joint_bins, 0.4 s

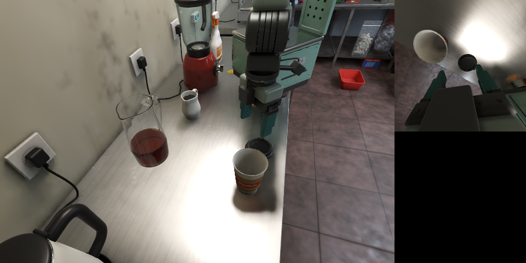R joints -47 37 1 114 -2 30 49, 298 296 164, 0 0 -100, 0 -100 0, 73. Camera 585 618 534, -26 -68 -68, -89 44 -9

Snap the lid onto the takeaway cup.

120 134 126 155 129 95 135 247
